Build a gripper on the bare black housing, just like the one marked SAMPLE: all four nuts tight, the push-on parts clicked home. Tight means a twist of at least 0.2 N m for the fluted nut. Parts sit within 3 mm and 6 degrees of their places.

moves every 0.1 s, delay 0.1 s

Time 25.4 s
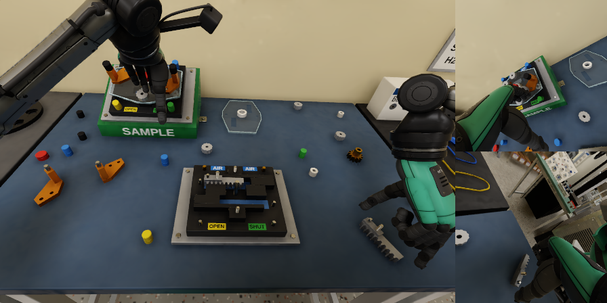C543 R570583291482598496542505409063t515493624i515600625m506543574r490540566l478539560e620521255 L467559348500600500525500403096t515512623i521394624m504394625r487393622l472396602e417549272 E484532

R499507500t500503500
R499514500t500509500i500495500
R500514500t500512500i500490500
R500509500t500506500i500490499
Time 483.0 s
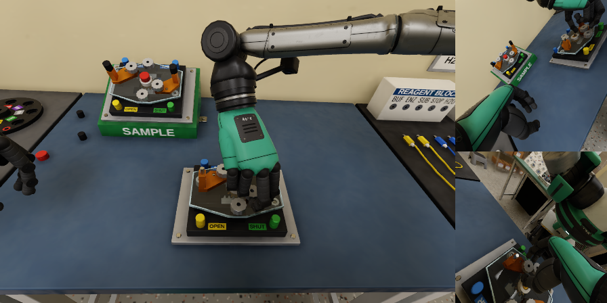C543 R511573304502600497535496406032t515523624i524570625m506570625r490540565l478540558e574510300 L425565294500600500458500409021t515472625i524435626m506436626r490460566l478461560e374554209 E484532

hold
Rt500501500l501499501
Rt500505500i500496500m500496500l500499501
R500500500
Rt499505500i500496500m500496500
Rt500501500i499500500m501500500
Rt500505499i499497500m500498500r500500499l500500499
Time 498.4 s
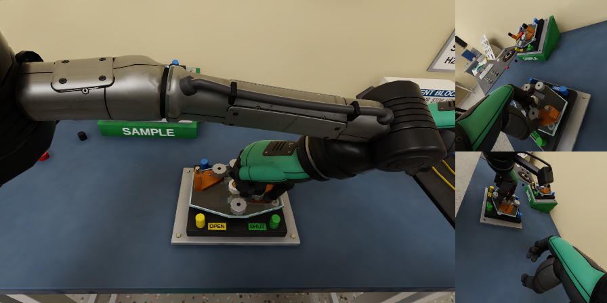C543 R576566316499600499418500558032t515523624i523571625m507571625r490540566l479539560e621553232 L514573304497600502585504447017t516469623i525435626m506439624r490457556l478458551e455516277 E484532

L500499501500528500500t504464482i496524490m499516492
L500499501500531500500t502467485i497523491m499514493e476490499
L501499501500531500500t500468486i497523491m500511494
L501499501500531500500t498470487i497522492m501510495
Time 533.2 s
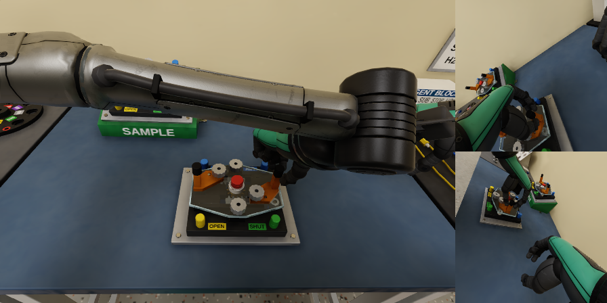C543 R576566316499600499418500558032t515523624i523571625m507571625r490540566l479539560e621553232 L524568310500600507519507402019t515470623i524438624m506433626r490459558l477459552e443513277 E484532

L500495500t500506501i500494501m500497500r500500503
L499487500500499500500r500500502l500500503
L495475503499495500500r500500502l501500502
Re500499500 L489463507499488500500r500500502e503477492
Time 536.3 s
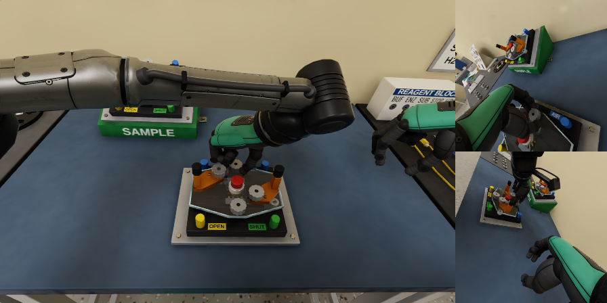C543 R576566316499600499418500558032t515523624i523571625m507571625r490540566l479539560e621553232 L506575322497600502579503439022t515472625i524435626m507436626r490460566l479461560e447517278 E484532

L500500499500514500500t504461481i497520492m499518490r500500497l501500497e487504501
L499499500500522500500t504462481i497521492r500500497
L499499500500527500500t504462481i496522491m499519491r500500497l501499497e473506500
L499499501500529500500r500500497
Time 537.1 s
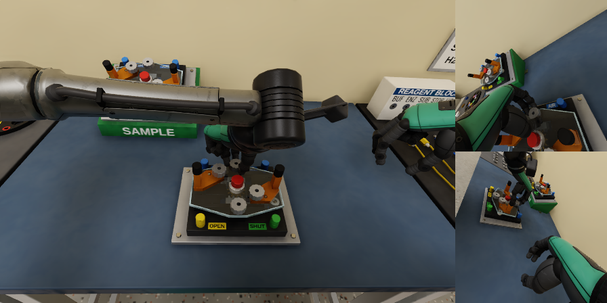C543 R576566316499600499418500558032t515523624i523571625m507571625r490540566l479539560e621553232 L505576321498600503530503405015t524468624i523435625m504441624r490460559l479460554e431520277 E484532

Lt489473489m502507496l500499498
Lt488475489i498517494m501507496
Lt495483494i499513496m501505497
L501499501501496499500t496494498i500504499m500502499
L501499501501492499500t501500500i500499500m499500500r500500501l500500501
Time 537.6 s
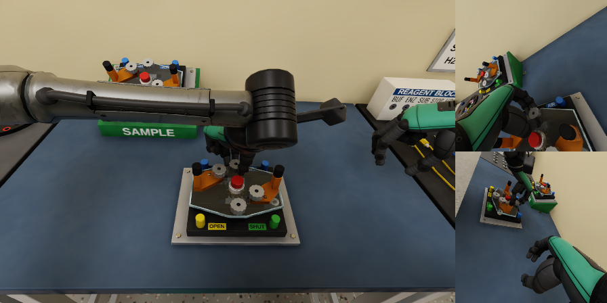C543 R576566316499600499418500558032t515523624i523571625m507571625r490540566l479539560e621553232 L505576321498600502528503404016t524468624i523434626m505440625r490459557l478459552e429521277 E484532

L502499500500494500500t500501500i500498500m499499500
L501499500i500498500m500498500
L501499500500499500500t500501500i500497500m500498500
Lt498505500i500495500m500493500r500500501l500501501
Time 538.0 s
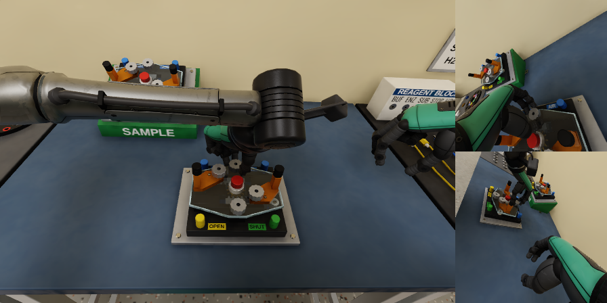C543 R576566316499600499418500558032t515523624i523571625m507571625r490540566l479539560e621553232 L505575322498600503534503406020t524471624i524433626m504438625r490459558l478459552e431521277 E484532

Lt494507500i500496500m501491500r500502503l500500502
Lt493505500i500499500m502492500r500501506l501502505
L500499500t494502500i500501500m502497500l501501504
L499492500l500500503
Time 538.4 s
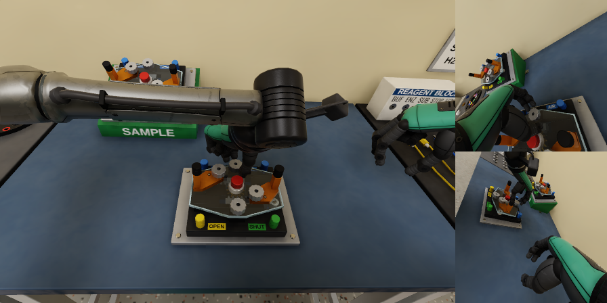C543 R576566316499600499418500558032t515523624i523571625m507571625r490540566l479539560e621553232 L505575322499600503535503406033t519477624i524428626m505430625r490461561l478460555e431521277 E484532

L499485500r500500502l500500502
L500480500r500500502
L500481500t499500500
L500488500r500499501l500500501
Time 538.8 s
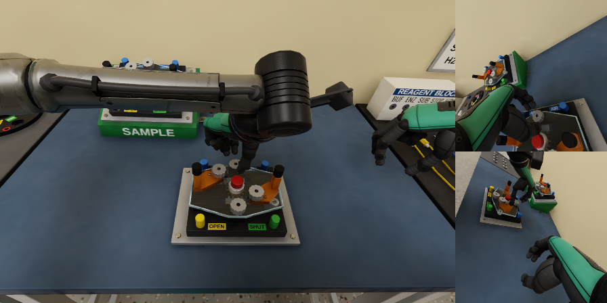C543 R576566316499600499418500558032t515523624i523571625m507571625r490540566l479539560e621553232 L505570322499600503535503406033t516477624i524429626m506429625r490461565l479461559e431519277 E484532

hold
hold
Lt500499500
Lt515495501i501490501m500496502r500500501
Lt540475492i502465497m500479504r499501516l500501506
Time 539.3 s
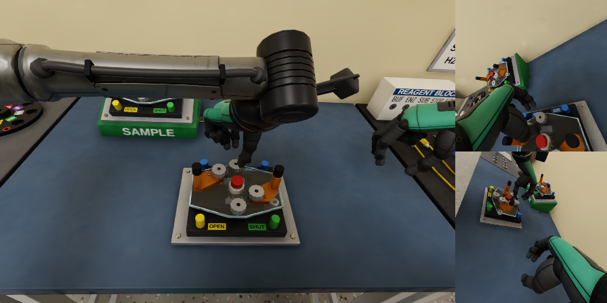C543 R576566316499600499418500558032t515523624i523571625m507571625r490540566l479539560e621553232 L505567322499600503535503406033t515477624i524429626m506429625r490460566l478461560e431518277 E484532

Lt550455477i503441482m499444496r496475548l497493529
Lt535441461i502444474m498432482r493423547l487458544
Lt501440455i500468480m498446476r493402516l478428525
L500499499t486461470i500488490m499477485r496426486l484430498
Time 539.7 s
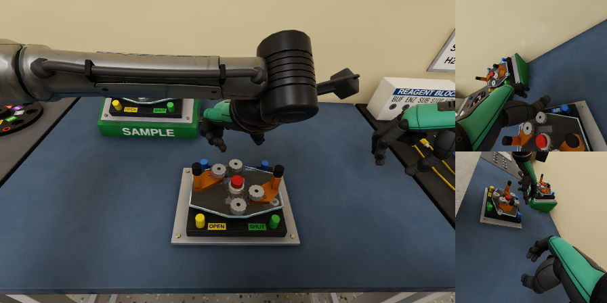C543 R576566316499600499418500558032t515523624i523571625m507571625r490540566l479539560e621553232 L505567322499600503535503406046t569435604i527373612m506376623r487434616l475452592e431518277 E484532

Lt490485489i500494494m500491491l493464488
Lt497501503i497506506m499503502r500490491l499488491
Lt498515511i491536523m499544519r501517510l500504503
Lt488528513i491570527m500590504r504570514l507536513
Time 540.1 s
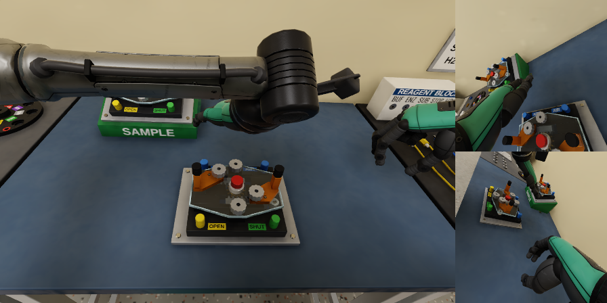C543 R576566316499600499418500558032t515523624i523571625m507571625r490540566l479539560e621553232 L505567322499600503535503406028t560399576i526360601m504351606r483360602l458385592e431518277 E484532

L500500500t477540507i495578515m502594466r507596481l516570496
Lt469541495i499552502m502557453r506574454l517567466
Lt476531493i501529495m502517466r504530453l505538457
Lt487516494i500509498r501504478
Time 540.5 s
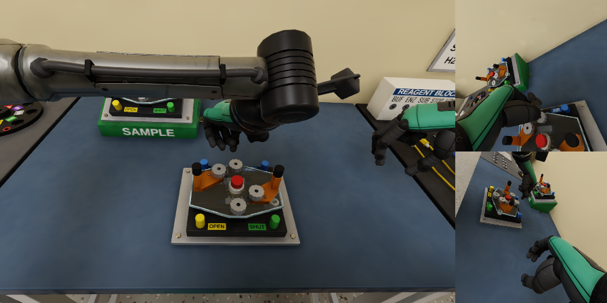C543 R576566316499600499418500558032t515523624i523571625m507571625r490540566l479539560e621553232 L505567322499600503535503406000t536438587i517441627m505455588r489456590l472454589e431518277 E484532

Lt494503496i500504499m500500495r500500492l503499491
L500499500t497501499l501499497
L499493499500501500500t498501499i500501500
L496486498499502500500
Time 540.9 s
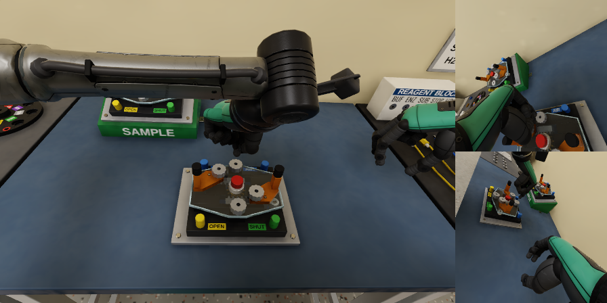C543 R576566316499600499418500558032t515523624i523571625m507571625r490540566l479539560e621553232 L505567322499600503535503406000t523454581i517451625m506456575r490460566l477461560e431518277 E484532

L487478492496507499500
L478474486493512498500
L468476481490517497500
L465483479489519497500e453500481
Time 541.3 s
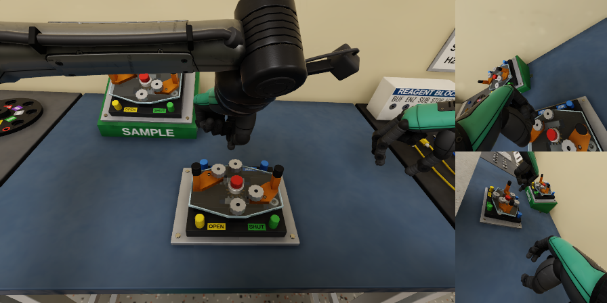C543 R576566316499600499418500558032t515523624i523571625m507571625r490540566l479539560e621553232 L501560318500600498526498404000t521455580i517452625m506456575r490460566l477461560e423516275 E484532

L469495481490517498500
L478505485492513499500
L488510492495507500500
L496510497
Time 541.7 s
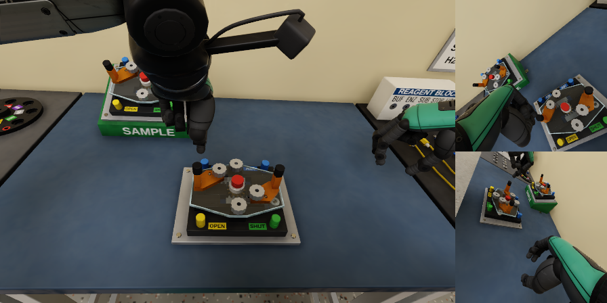C543 R576566316499600499418500558032t515523624i523571625m507571625r490540566l479539560e621553232 L489556311501599485503485401000t521455580i517452625m506456575r490460566l477461560e408517268 E484532

hold
L500502500
hold
hold
L500505500499501500500
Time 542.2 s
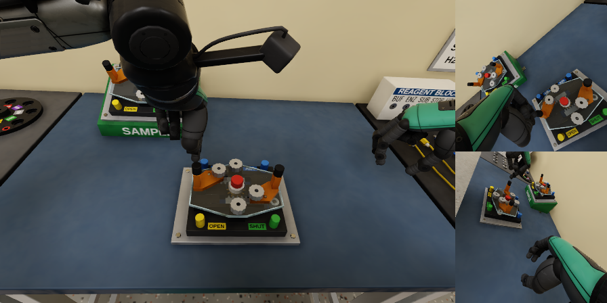C543 R576566316499600499418500558032t515523624i523571625m507571625r490540566l479539560e621553232 L488559310500599483501483401000t521455580i517452625m506456575r490460566l477461560e406519268 E484532

L500510500
L500512501
L500511501
L500511502i500499500
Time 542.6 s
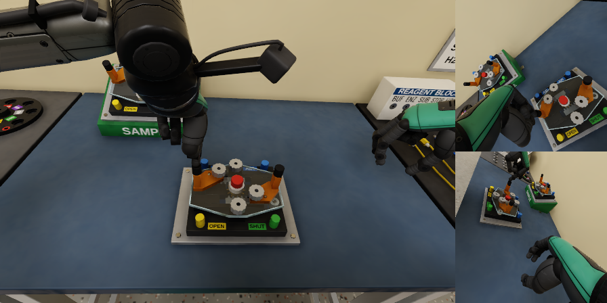C543 R576566316499600499418500558032t515523624i523571625m507571625r490540566l479539560e621553232 L488562310500598482501482402000t521455580i517454624m506456575r490460566l477461560e406520268 E484532

L500513501i499496502
Li499493503
L501511498i498490504
Li498488504
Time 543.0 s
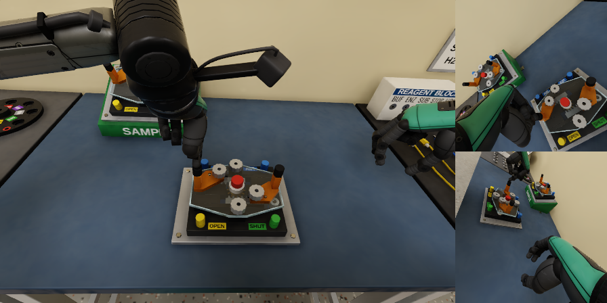C543 R576566316499600499418500558032t515523624i523571625m507571625r490540566l479539560e621553233 L487563312501599483501483401000t521456580i519461621m506456575r490460566l477461560e406522268 E484532

Li498489504
L501510497i497486505
L501504498i497485505
L503495498i497485505
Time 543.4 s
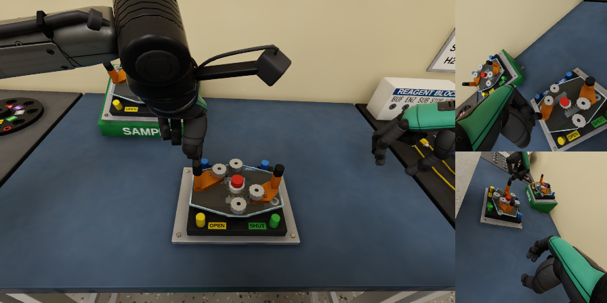C543 R576566316499600499418500558032t515523624i523571625m507571625r490540566l479539560e621553233 L487563312501599483501483401000t521457580i518459622m506456575r490460566l477461560e406522268 E484532

L514484499i498487504
L527475500i498489503
L543476499i500501500e540480515
L553485498i501506498
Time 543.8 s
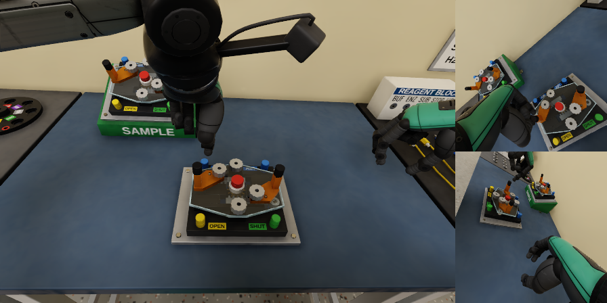C543 R576566316499600499418500558032t515523624i523571625m507571625r490540566l479539560e621553232 L495556311500598482501482402000t521456580i516445627m506456575r490460566l477461560e411518270 E484532

L556493498
L553499499i501504499
L544506499i501504499e539487504
L533512499i500502499e529482499
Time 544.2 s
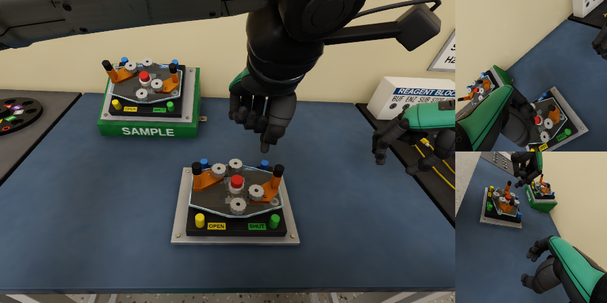C543 R576566316499600499418500558032t515523624i523571625m507571625r490540566l479539560e621553232 L517554310499598482501482402000t521456580i517451625m506456575r490460566l477461560e431514276 E484532

L517513499i500501500e515484497
L506512500e504493498
L500507500i500499501
L499503500
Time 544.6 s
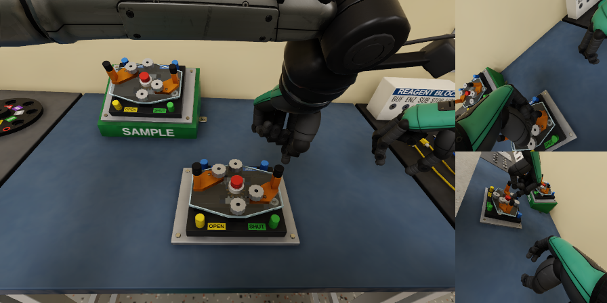C543 R576566316499600499418500558032t515523624i523571625m507571625r490540566l479539560e621553232 L523559310499598482501482402000t521456580i517452624m506456575r490460566l477461560e439508275 E484532

hold
hold
L499504500501500500500
L499509500
L499512501
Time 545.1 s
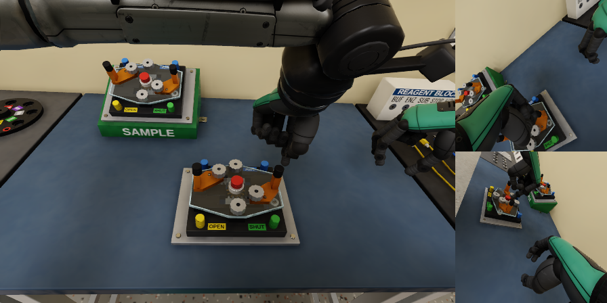C543 R576566316499600499418500558032t515523624i523571625m507571625r490540566l479539560e621553232 L523560310500598483501483402000t521456580i518453624m506456575r490460566l477461560e439509275 E484532

L500512502
L500511502
L500513500i499498501
L500513499i499497501
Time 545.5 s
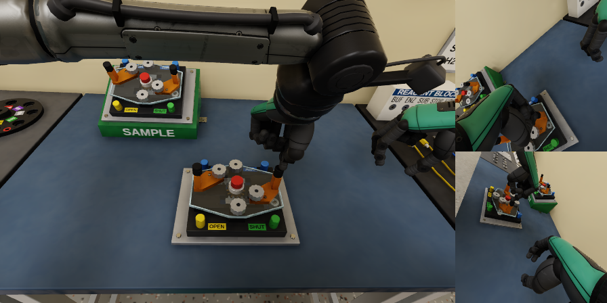C543 R576566316499600499418500558032t515523624i523571625m507571625r490540566l479539560e621553233 L523563311500599484501484401000t521456580i518457623m506456575r490460566l477461560e439510276 E484532

Li499495502
Li498491503
Li498489504
L500509497
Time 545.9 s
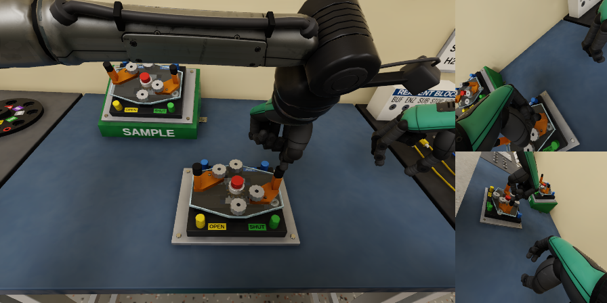C543 R576566316499600499418500558032t515523624i523571625m507571625r490540566l479539560e621553232 L523564312501599484501484401000t521457580i519461621m506456575r490460566l477461560e438511276 E484532

L500503498i498490504
L498494498i498490504
L487481497500499501500i498490503
L473469495502499501500i498489503e476484491
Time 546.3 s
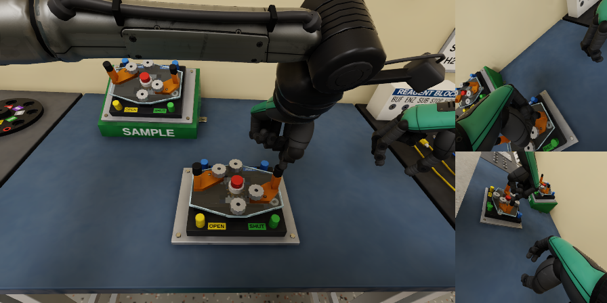C543 R576566316499600499418500558032t515523624i523571625m507571625r490540566l479539560e621553232 L523562311500599483501483401000t521456580i517454624m506456575r490460566l477461560e438510276 E484532

L458470491502499500500i500499500e460485487
L448477489502499500500i500502499e452490484
L442485489502499500500e445497480
L441488489503499501500e445500476
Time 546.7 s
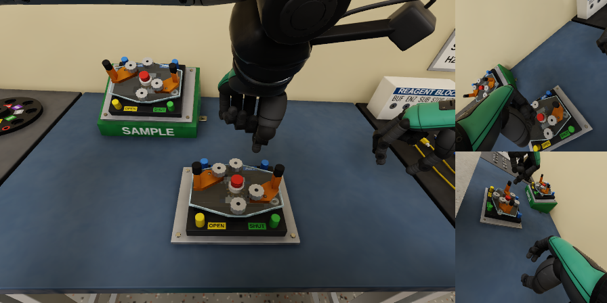C543 R576566316499600499418500558032t515523624i523571625m507571625r490540566l479539560e621553232 L508551308500599486502486401000t521456580i517452624m506456575r490460566l477461560e424505271 E484532

L441492489502499501500i500498501e447503472
L441492489502499501500i500498501
L441495488502499501500
L441495488503498501500
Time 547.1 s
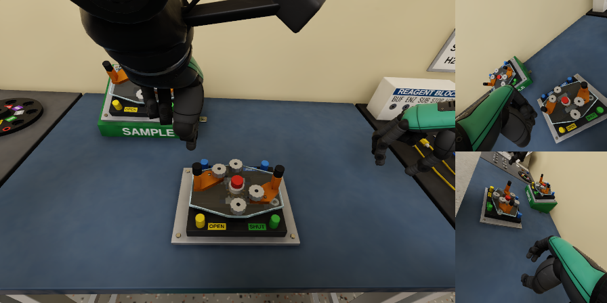C543 R576566316499600499418500558032t515523624i523571625m507571625r490540566l479539560e621553232 L484547304500600490504490401000t521456580i518453624m506456575r490460566l477461560e402506260 E484532

L440497489e457513456
L440499489502499501500e459515450
L440500489503499501500e464518447
L441503488503498501500e470521446
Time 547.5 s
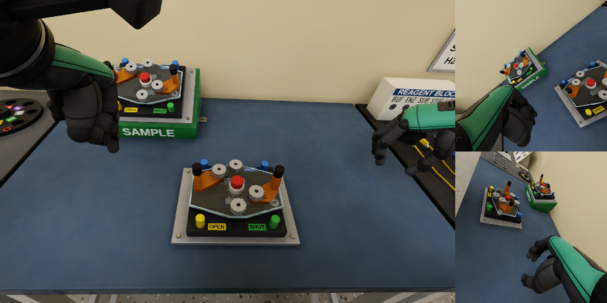C543 R576566316499600499418500558032t515523624i523571625m507571625r490540566l479539560e621553232 L460546300500600494506494400000t521456580i518452625m506456575r490460566l477461560e383512243 E484532

L442504489502498500500e477519444
L445507489502499500500
L453511491502499501500
L464513493
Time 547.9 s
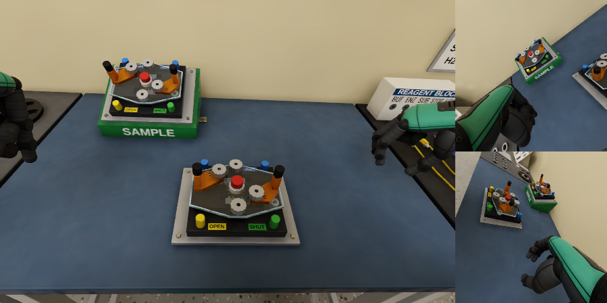C543 R576566316499600499418500558032t515523624i523571625m507571625r490540566l479539560e621553232 L436548296501600498508498400000t521456580i518452625m506456575r490460566l477461560e373520220 E484532

L478513496
L488512498501500500500
hold
L499503499
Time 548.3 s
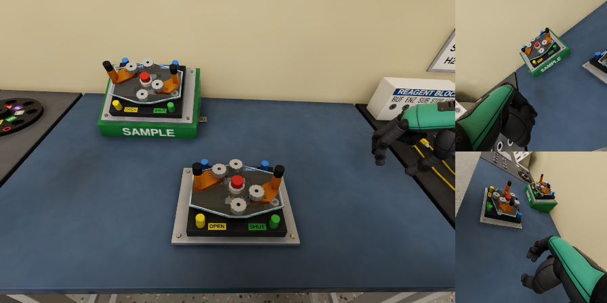C543 R576566316499600499418500558032t515523624i523571625m507571625r490540566l479539560e621553232 L425553294500600500508500400000t521456580i518452625m506456575r490460566l477461560e371525208 E484532

hold
L500500500
hold
Lt500500508i499491502m500500503
Lt498509529i500472504m499496521
Lt495533543i502457503m499474543l501500500
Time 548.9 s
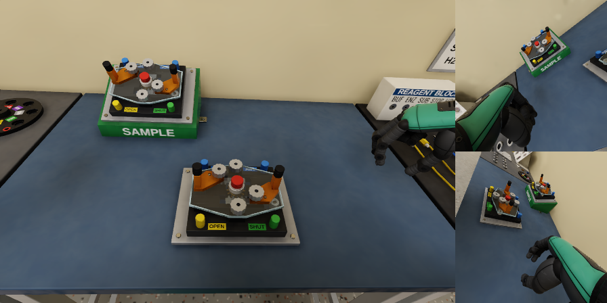C543 R576566316499600499418500558032t515523624i523571625m507571625r490540566l479539560e621553232 L425554294500600500508500400000t521456582i517451625m506457575r490460566l477461560e371526207 E484532

Lt495551533i505456499m500448544
Lt496545514i505467496m501448527l501500500
Lt498527500i504481496m501463508l501500500
Lt499511498m501483500
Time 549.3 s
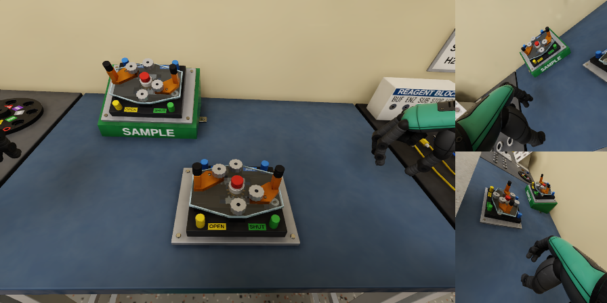C543 R576566316499600499418500558032t515523624i523571625m507571625r490540566l479539560e621553232 L425554294500600500508500400078t516501625i521405627m505411625r490460566l478461560e371526207 E484532

hold
Lm500497499
Li501498499
hold
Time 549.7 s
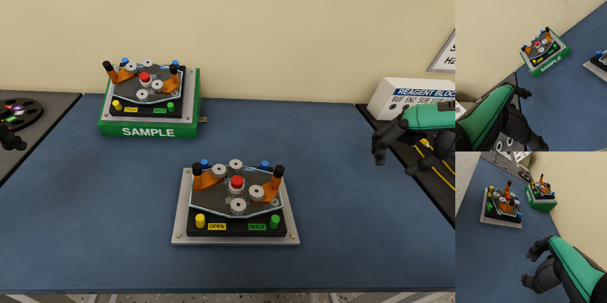C543 R576566316499600499418500558032t515523624i523571625m507571625r490540566l479539560e621553232 L425554294500600500508500400096t515512623i523396625m506394625r490460566l479461560e371526207 E484532

hold
hold
hold
hold
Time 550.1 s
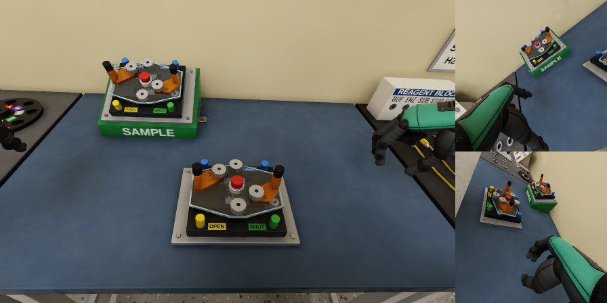C543 R576566316499600499418500558032t515523624i523571625m507571625r490540566l479539560e621553232 L425554294500600500508500400096t515512623i524399626m506394625r490460566l479461560e371526207 E484532

hold
hold
hold
hold
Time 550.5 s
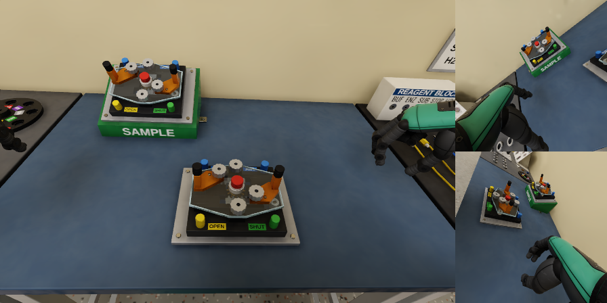C543 R576566316499600499418500558032t515523624i523571625m507571625r490540566l479539560e621553232 L425554294500600500508500400096t515512623i524399626m506394625r490460566l479461560e371526207 E484532

done
